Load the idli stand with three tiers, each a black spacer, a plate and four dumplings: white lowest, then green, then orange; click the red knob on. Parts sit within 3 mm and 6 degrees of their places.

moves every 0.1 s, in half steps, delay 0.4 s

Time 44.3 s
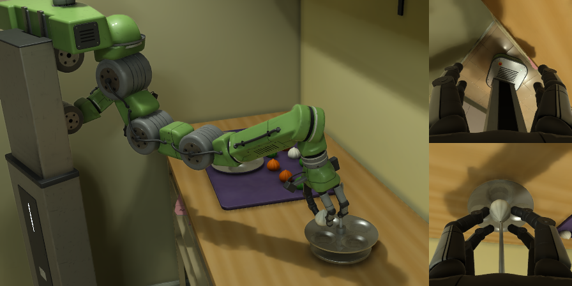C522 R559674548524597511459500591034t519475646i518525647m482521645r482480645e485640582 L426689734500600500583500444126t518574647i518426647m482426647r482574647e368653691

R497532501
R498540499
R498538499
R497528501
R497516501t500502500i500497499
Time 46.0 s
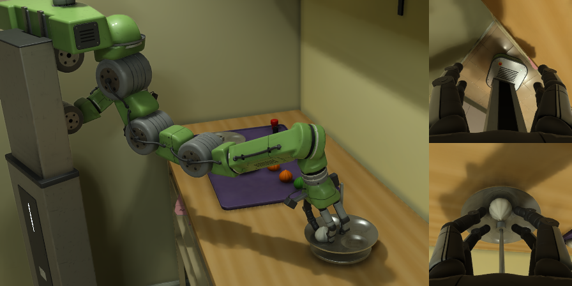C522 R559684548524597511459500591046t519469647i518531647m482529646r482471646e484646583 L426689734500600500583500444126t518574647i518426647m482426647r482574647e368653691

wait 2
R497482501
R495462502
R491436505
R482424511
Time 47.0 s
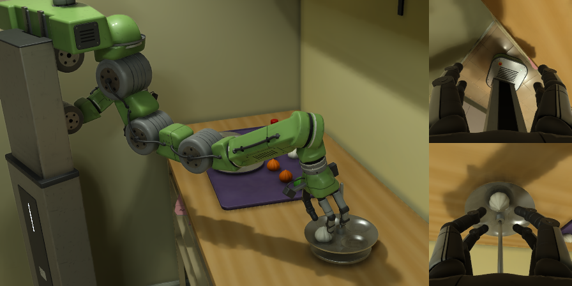C522 R558675548524597511459500591048t519468647i518532647m482531646r482468646e484643583 L426689734500600500583500444126t518574647i518426647m482426647r482574647e368653691

R483496602500504504500i500501500
R494502612500504504500
R503506616500504504500
R508508616500502504500
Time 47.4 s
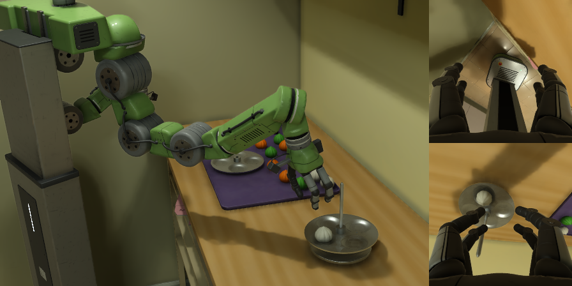C522 R550665559524597510461500592052t519466647i518534647m482533646r482466646e479640588 L426689734500600500583500444126t518574647i518426647m482426647r482574647e368653691

R509508617500502504500
R509506617501504503500
R509506617501504503500
R508506614501504503500
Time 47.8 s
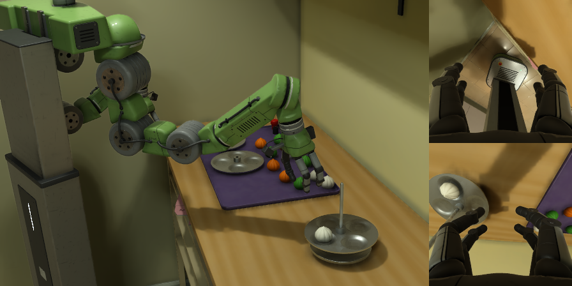C522 R550666581522597508464501593053t519465647i518535647m482534646r482466646e475643600 L426689734500600500583500444126t518574647i518426647m482426647r482574647e368653691

R508508614501504503500
R508508614501504503500
R510506615499504502500
R508506614499504502500
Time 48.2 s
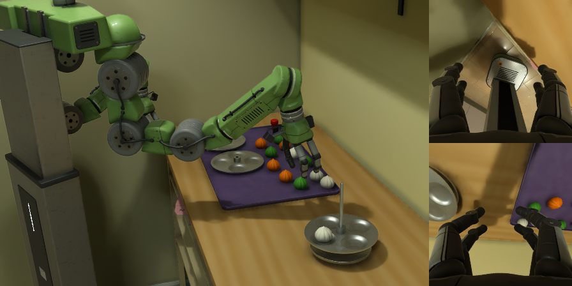C522 R552668605519598507466500594053t519465647i518535647m482534646r482466646e475646610 L426689734500600500583500444126t518574647i518426647m482426647r482574647e368653691

R510506615501502503500
R508506614501502503500
R510506615501504503500
R508506614
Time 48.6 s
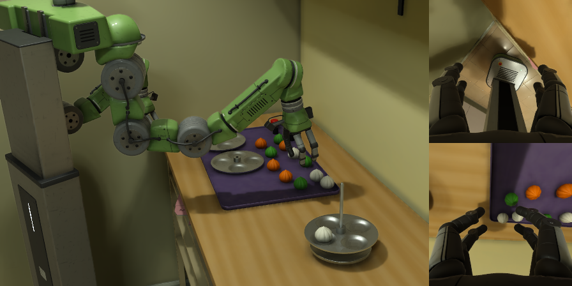C522 R555669629518598505469500595053t519465647i518535647m482534646r482466646e477648619 L426689735500600500583500444126t518574647i518426647m482426647r482574647e368653691

R508506614500504500500
R509506612499504502500
R511510613499504502500
R510516611502504501500
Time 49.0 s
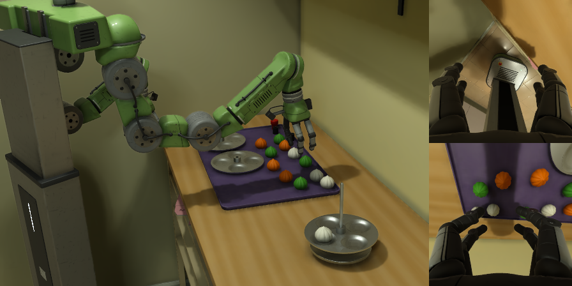C522 R557671653515599505472500596053t519465647i518535647m482534646r482466646e483648630 L426689735500600500583500444126t518574647i518426647m482426647r482574647e368653691

R507528603
R507534589
R504536557501500498500
R503532528
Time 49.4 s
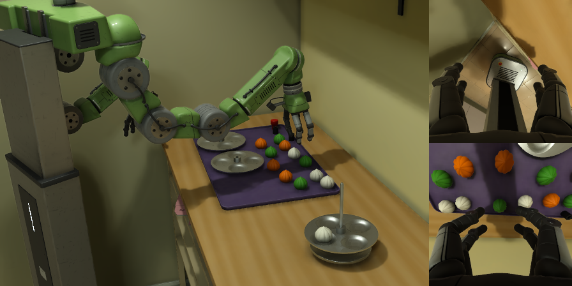C522 R559674676514599503475501597053t519465647i518535647m482534646r482466646e489647643 L426689735500600500583500444126t518574647i518426647m482426647r482574647e368653691

R499520506
hold
Re494470495
R499500497
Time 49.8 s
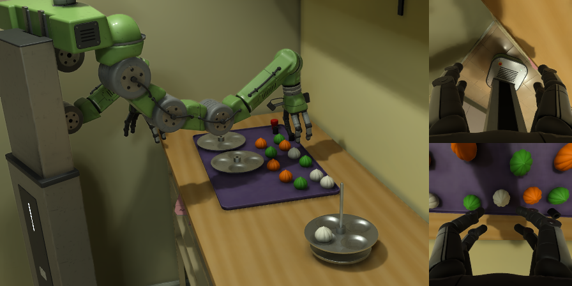C522 R561681692513599502476501597053t519465647i518535647m482534646r482466646e491646652 L426689735500600500583500444126t518574647i518426647m482426647r482574647e368653691

Re495468496
hold
hold
R498512499
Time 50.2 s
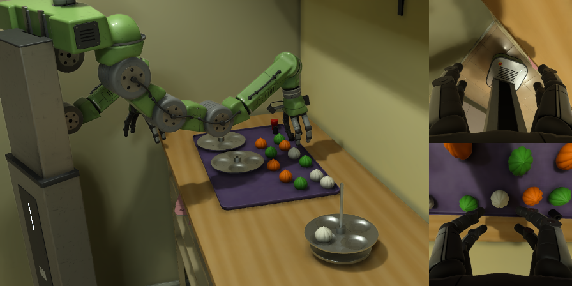C522 R561683693514599503476500597053t519465647i518535647m482534646r482466646e491647653 L426689735500600500583500444126t518574647i518426647m482426647r482574647e368653691

R498530499
R496546498
R496550498
R498542499
R498528499
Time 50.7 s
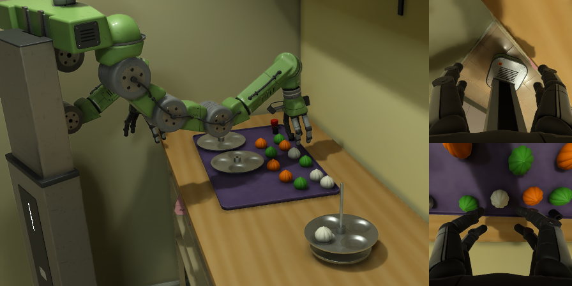C522 R561684693514599503476500597053t519465647i518535647m482534646r482466646e491648652 L426689735500600500583500444126t518574647i518426647m482426647r482574647e368653691

R499512497
hold
hold
hold
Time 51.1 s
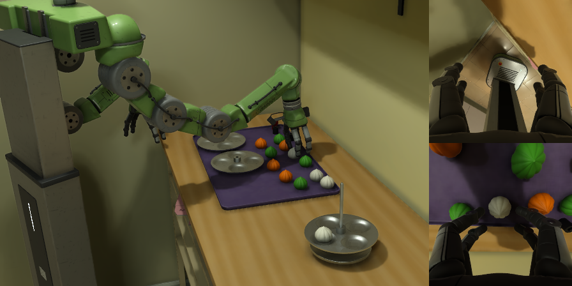C522 R561693693514599503475500597053t519465647i518535647m482534646r482466646e489652651 L426689735500600500583500444126t518574647i518426647m482426647r482574647e368653691

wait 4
R499498497t500506500i500494500m500495500r500505500
Rt500511500i500489500m500489500r500511500
Rt500503500i500495500m500496500r500504500
Rt500503499i500494499m500494499r500506499
Rt500504499i500493498m500495499r500505499
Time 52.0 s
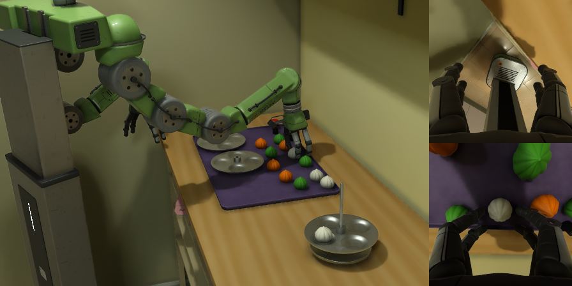C522 R561695693514599503476500597053t519465647i518535647m482534646r482466646e489652651 L426689735500600500583500444126t518574647i518426647m482426647r482574647e368653691

hold
R498488499
R498474499i500495499
R499454493
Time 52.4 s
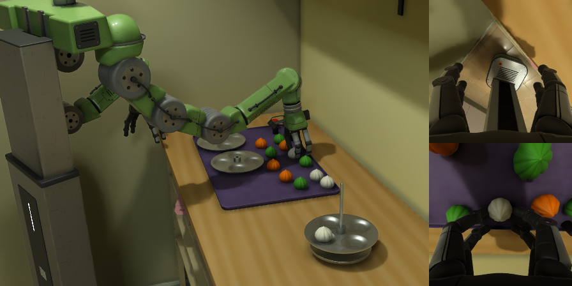C522 R561695692514599503475500597041t519471647i518528647m482527646r482473646e489652651 L426689735500600500583500444126t518574647i518426647m482426647r482574647e368653691

R501436478
R505430456
R509440434499502502500
R511454415499506502500
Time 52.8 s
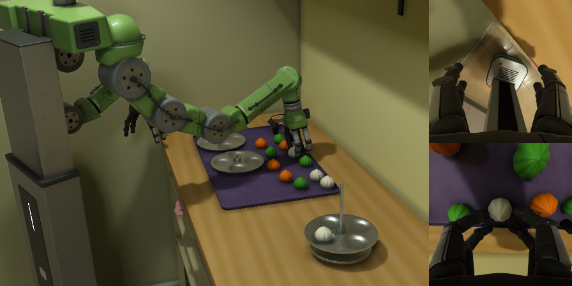C522 R561693692514599503475500597038t519473646i518527646m482522646r482477645e489652651 L426689735500600500583500444126t518574647i518426647m482426647r482574647e368653691

R515466401499508502500
R517476393499508502500
R517484389500508500500t500504499i500494499m500498500r500501500
R517488389500510500500
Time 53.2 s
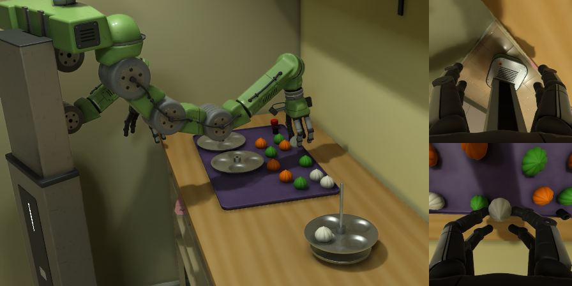C522 R562681685514599503476500597037t519473646i518527646m482522645r482477645e491649648 L426689735500600500583500444126t518574647i518426647m482426647r482574647e368653691

R517490389499510502500
R516488390499510502500
R516488390498510499500
R516490390498508499500
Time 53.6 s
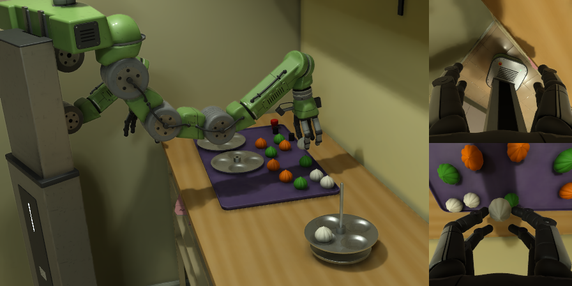C522 R566675664514599503481500598036t519473646i518526646m482522645r482478645e493648638 L426689735500600500583500444126t518574647i518426647m482426647r482574647e368653691

R516490390498508499500
R516488390498510499500
R515488392498510499500
R515488392500508500500
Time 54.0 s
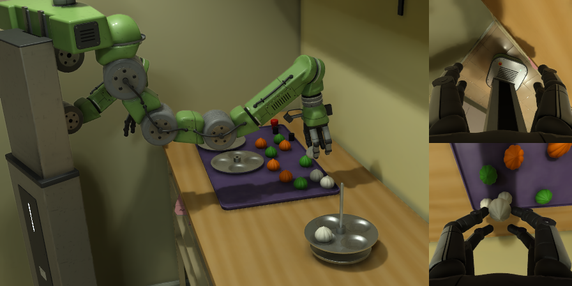C522 R570673641514599502488499599036t519474646i518525646m482520645r482478645e494647628 L426689735500600500583500444126t518574647i518426647m482426647r482574647e368653691

R516490390500508500500
R516488390498510499500
R513488391498510499500
R513486391498510499500
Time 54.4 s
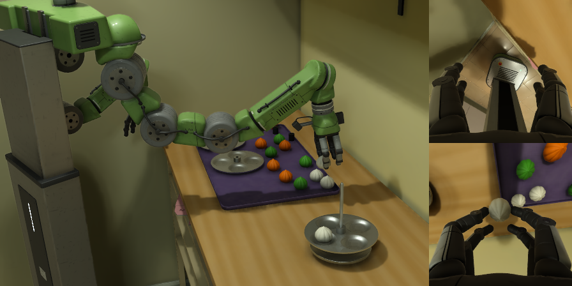C522 R574672618514599501495500600035t519474646i518525646m482520645r482478645e496645617 L426689734500600500583500444126t518574647i518426647m482426647r482574647e368653691

R515488392500508500500
R515490392500508500500
R514492390499510497500
R514500394499508497500
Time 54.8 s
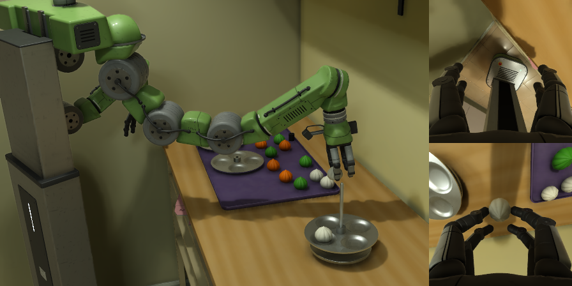C522 R578670595514599500501500600035t519474646i518525646m482520645r482478645e500641606 L426689734500600500583500444126t518574647i518426647m482426647r482574647e368653691

R514510403499506497500
R511520425498504499500
R504526458
R500522485
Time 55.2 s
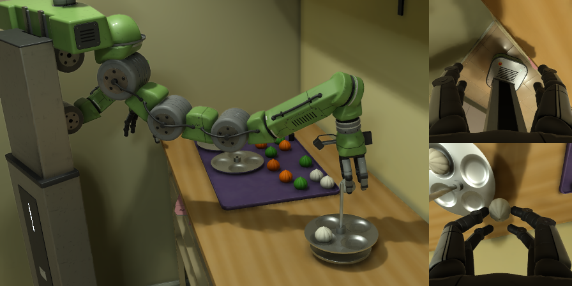C522 R581669573513599499507500600035t519474646i518525646m482520645r482478645e504634595 L426689734500600500583500444126t518574647i518426647m482426647r482574647e368653691

hold
R497502501
hold
R496498500
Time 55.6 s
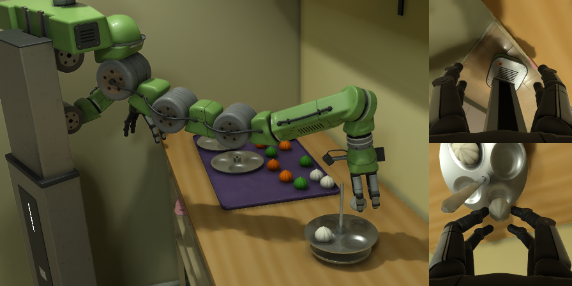C522 R584673557513599499510500599035t519474646i518525646m482520645r482478645e506629587 L426689734500600500583500444126t518574647i518426647m482426647r482574647e368653691

R496504500
R497516501
R497530501
R498538504
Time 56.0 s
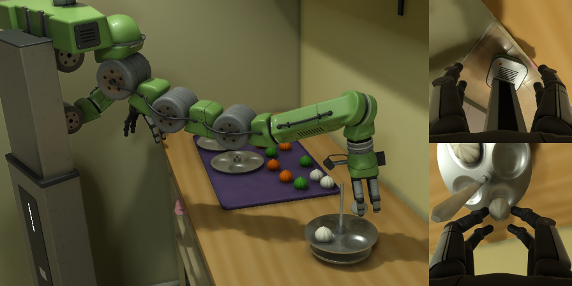C522 R584674556513599498510500599035t519474646i518525646m482520645r482478645e506629587 L426689735500600500583500444126t518574647i518426647m482426647r482574647e368653691

R497538501
R497528501
R496514500t500502500i500498500
Rt500499500i500499500
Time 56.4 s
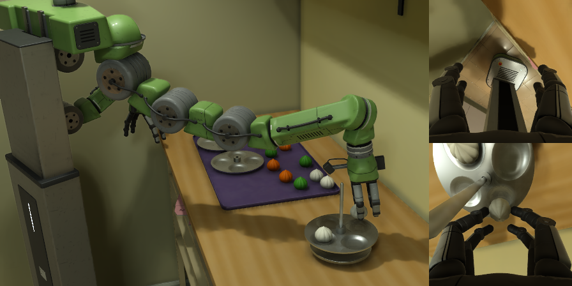C522 R584678556514599498510500599035t519474646i518525646m482520645r482478645e506631587 L426689734500600500583500444126t518574647i518426647m482426647r482574647e368653691

Ri500501500m500501500r500499500
Rt500498500i500502500m500502500r500498500
Rt500498500i500503500m500503500r500497500
Rt500495500i500505500m500509501r500492501
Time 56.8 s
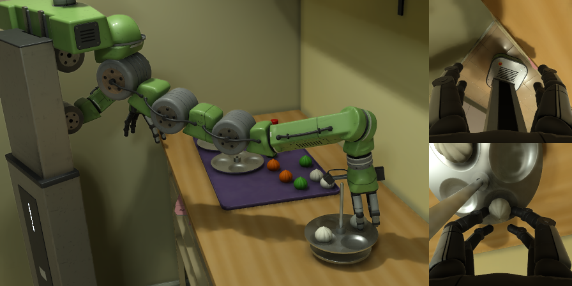C522 R584684557513599499510500599035t519474646i518525646m482520645r482478645e505633587 L426689734500600500583500444126t518574647i518426647m482426647r482574647e368653691

Rt500496500i500505500m500509501r500492501
Rm500508501
hold
Rr500498500
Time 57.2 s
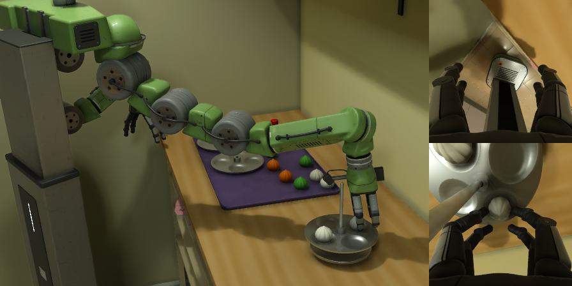C522 R584684557514599498510500599039t519472646i518527646m482522645r482477645e505634587 L426689734500600500583500444126t518574647i518426647m482426647r482574647e368653691

hold
hold
hold
hold
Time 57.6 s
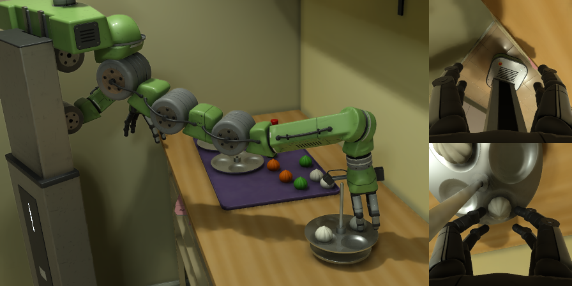C522 R584684557514599498510500599047t519468646i518532646m482531647r482469646e505634587 L426689734500600500583500444126t518574647i518426647m482426647r482574647e368653691

R496498500
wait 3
R497480501
R497460505
R495442524
R491438547t500497500i500503500m500503500r500497500
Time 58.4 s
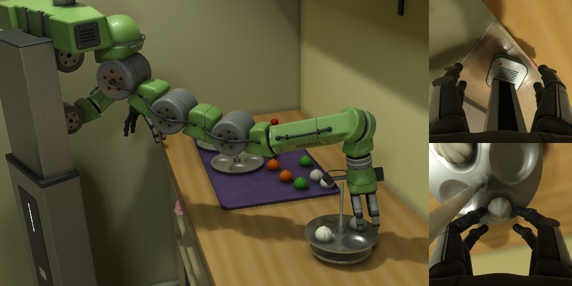C522 R584684556514599498510500599047t519468646i518532646m482531647r482468646e505634587 L426689734500600500583500444126t518574647i518426647m482426647r482574647e368653691

R490448577
R490466601t500498500m500503500
R491488615
R491498619
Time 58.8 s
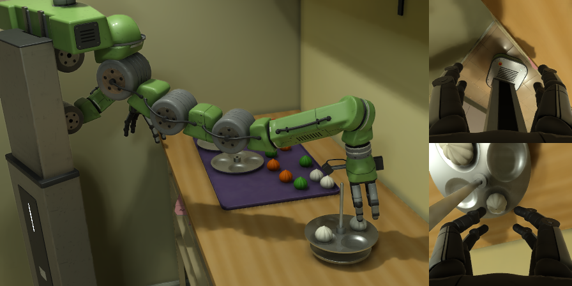C522 R584677560514599498510500599048t519468646i518532646m482531647r482468646e505633588 L426689734500600500583500444126t518574647i518426647m482426647r482574647e368653691

R490504621
R489504618
R489506618
R489506618
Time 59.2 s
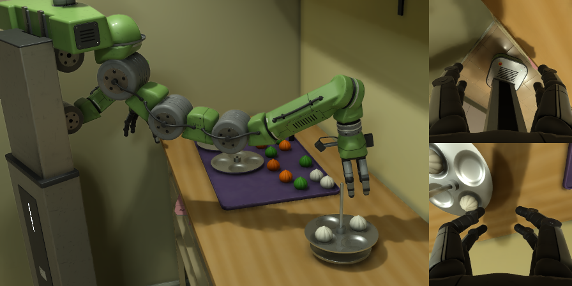C522 R582671580514599498510501599053t519466646i518534646m482534647r482466646e504637597 L426689735500600500583500444126t518574647i518426647m482426647r482574647e368653691

R489510618
R490514617
R489526608
R490536592
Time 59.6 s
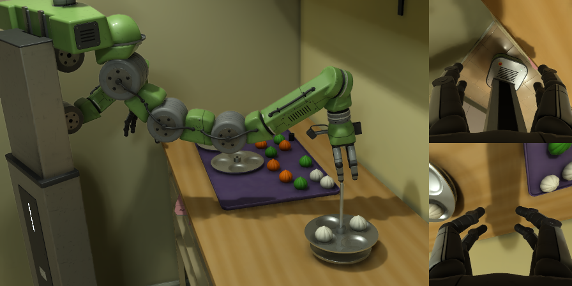C522 R581672604514599498510501599053t519466646i518534646m482534647r482466646e502642610 L426689734500600500583500444126t518574647i518426647m482426647r482574647e368653691

R493538563
R496532531
R498520510
hold
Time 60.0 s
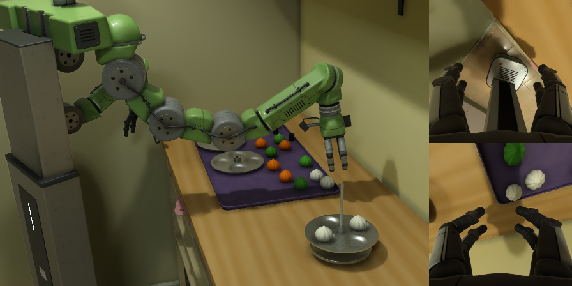C522 R579677627514599498510501599053t519466646i518534646m482534647r482466646e500645621 L426689735500600500583500444126t518574647i518426647m482426647r482574647e368653691

hold
hold
R496512500501508498500
R496528498500514500500
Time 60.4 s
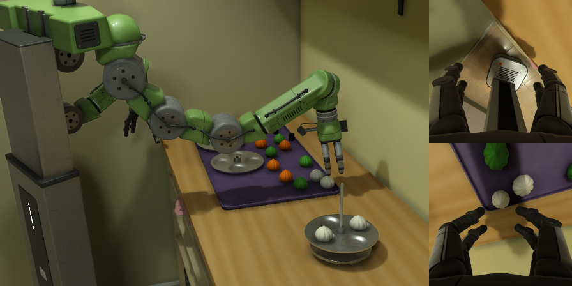C522 R579683634514599498510500599053t519466646i518534646m482534647r482466646e499649625 L426689734500600500583500444126t518574647i518426647m482426647r482574647e368653691

R496544498500514500500
R498548499
R496542500
R497528501500502500500
